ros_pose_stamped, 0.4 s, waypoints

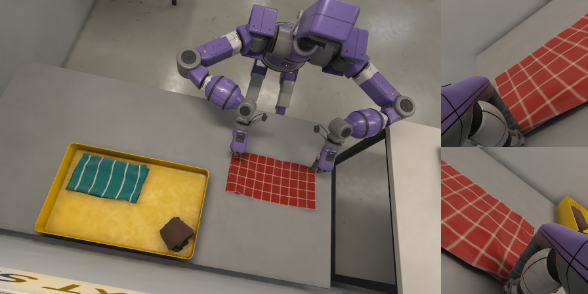R 523 -166 820, 3 0 -100, 100 0 3, 0, tips 15 40 124, 17 52 126, 6 45 62, -10 43 56. L 524 182 820, 4 -1 -100, -100 0 -4, 0, tips 15 -41 125, 16 -54 126, 6 -45 63, -10 -43 56. Base. Camera 944 -300 1882, -37 5 -93, -17 98 12
right_pose: {position: {x: 0.5231, y: -0.1664, z: 0.8202}, orientation: {x: 0.708, y: 0.706, z: 0.012, w: 0.011}}
right_gripper: {position: 0.0000}
right_thumb: {thumb_x: 0.0153, thumb_y: 0.0395, thumb_z: 0.1242}
right_index: {index_x: 0.0168, index_y: 0.0517, index_z: 0.1257}
right_middle: {middle_x: 0.0063, middle_y: 0.0449, middle_z: 0.0625}
right_ring: {ring_x: -0.0101, ring_y: 0.0433, ring_z: 0.0558}
left_pose: {position: {x: 0.5244, y: 0.1821, z: 0.8203}, orientation: {x: -0.708, y: 0.706, z: -0.016, w: 0.011}}
left_gripper: {position: 0.0000}
left_thumb: {thumb_x: 0.0149, thumb_y: -0.0412, thumb_z: 0.1248}
left_index: {index_x: 0.0163, index_y: -0.0535, index_z: 0.1262}
left_middle: {middle_x: 0.0064, middle_y: -0.0448, middle_z: 0.0626}
left_ring: {ring_x: -0.0098, ring_y: -0.0427, ring_z: 0.0557}
base: {forward: 0.0000, left: 0.0000, turn_left: 0.000}

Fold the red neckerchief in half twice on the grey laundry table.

right_pose: {position: {x: 0.5218, y: -0.1663, z: 0.8232}, orientation: {x: 0.708, y: 0.706, z: -0.007, w: -0.008}}
right_gripper: {position: 0.0001}
right_thumb: {thumb_x: 0.0177, thumb_y: 0.0599, thumb_z: 0.1153}
right_index: {index_x: 0.0207, index_y: 0.0299, index_z: 0.1153}
right_middle: {middle_x: 0.0063, middle_y: 0.0449, middle_z: 0.0634}
left_pose: {position: {x: 0.5228, y: 0.1823, z: 0.8234}, orientation: {x: -0.708, y: 0.706, z: 0.008, w: -0.009}}
left_thumb: {thumb_x: 0.0172, thumb_y: -0.0622, thumb_z: 0.1155}
left_index: {index_x: 0.0205, index_y: -0.0306, index_z: 0.1156}
left_middle: {middle_x: 0.0064, middle_y: -0.0445, middle_z: 0.0632}
left_ring: {ring_x: -0.0098, ring_y: -0.0427, ring_z: 0.0567}
